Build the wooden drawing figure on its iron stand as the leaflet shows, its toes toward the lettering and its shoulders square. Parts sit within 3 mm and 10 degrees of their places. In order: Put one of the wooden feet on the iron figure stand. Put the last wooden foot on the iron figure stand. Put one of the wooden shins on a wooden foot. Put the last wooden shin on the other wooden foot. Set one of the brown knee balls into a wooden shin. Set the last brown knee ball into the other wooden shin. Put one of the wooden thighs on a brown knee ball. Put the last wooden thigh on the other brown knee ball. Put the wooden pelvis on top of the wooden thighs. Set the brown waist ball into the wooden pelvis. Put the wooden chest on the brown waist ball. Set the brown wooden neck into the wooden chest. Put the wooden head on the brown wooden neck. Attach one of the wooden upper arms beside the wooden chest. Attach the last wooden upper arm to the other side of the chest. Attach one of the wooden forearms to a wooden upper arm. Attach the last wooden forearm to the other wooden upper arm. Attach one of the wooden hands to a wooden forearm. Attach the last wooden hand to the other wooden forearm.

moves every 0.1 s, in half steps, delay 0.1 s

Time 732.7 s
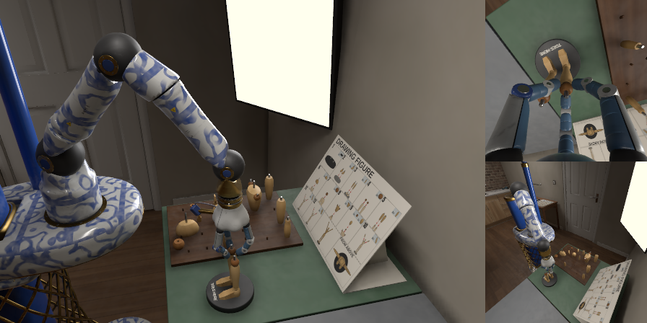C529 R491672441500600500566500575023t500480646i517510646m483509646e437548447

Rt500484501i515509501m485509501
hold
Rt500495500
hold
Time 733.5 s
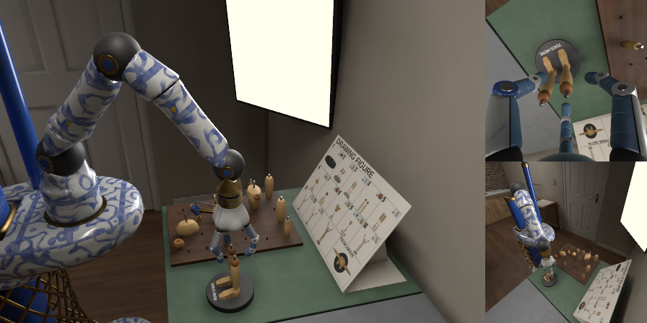C529 R491671442500600500566500575066t500459647i535521647m464520647e436548447

R510448536
R518456560500496500500
R525466580500492500500
R528478591500488500500
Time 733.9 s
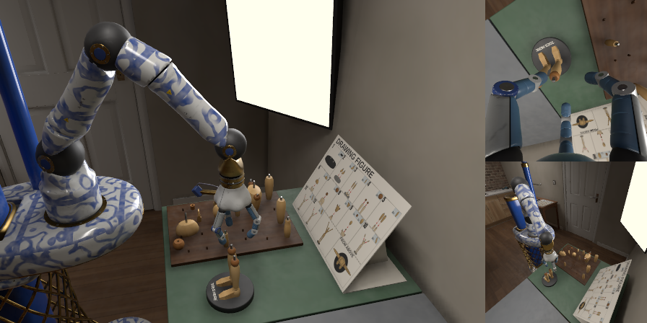C529 R493660449501600500565499576066t500459647i536521647m464520647e432543452

R530488598500486500500
R530494598501488501500
R530498598501488501500
R530500598500488500500
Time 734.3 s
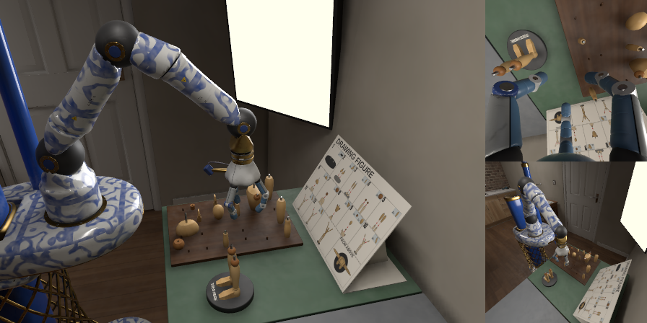C529 R499657471500600500558500582066t500459647i536521647m464520647e435545460

R531502599501488499500
R531504599501486499500
R530504598501486499500
R531504599501488499500
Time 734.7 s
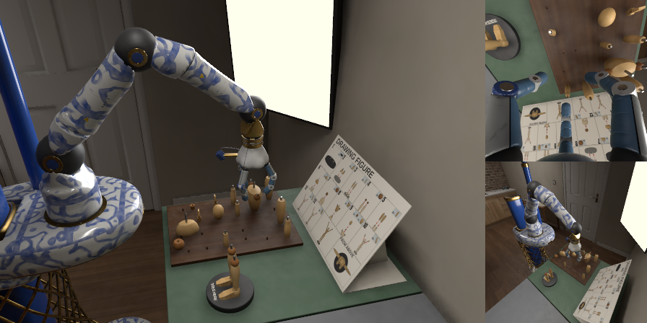C529 R506657493500600500549500587066t500459647i536521647m464520647e442550469

R530506598501488499500
R530508598501488499500
R530508598500488500500
R530512598499486499500
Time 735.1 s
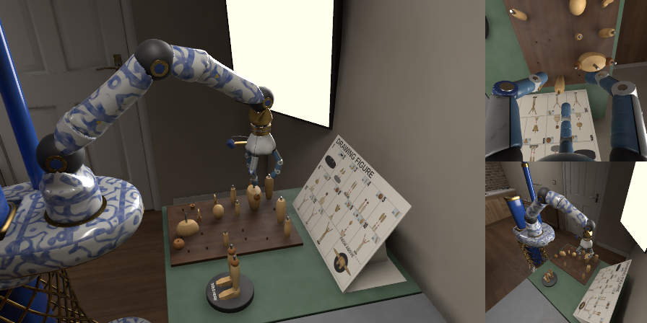C529 R512659515500600500541500591066t500459647i536521647m464520647e448560480

R530518595500486497500
R528524588503490497500
R523532575501494499500
R516538553501496499500
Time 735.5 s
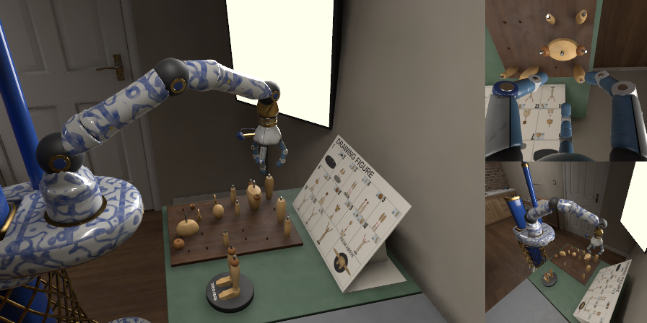C529 R519663536500600500532500595066t500459647i536521647m464520647e454575493

R510542525
R505532507
R501514501
hold
